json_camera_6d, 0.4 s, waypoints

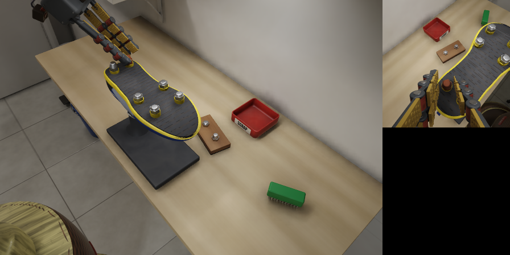R -151 -169 661, 60 56 57, -8 75 -66, 27. Camera 632, -1 -66 -75
{"arm": {"position": [-0.151, -0.169, 0.661], "rotation": [0.793, -0.352, -0.497, -0.080, 0.749, -0.658], "gripper": 0.027}}

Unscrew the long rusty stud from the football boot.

{"arm": {"position": [-0.149, -0.167, 0.664], "rotation": [0.787, -0.289, -0.544, -0.181, 0.736, -0.653], "gripper": 0.027}}
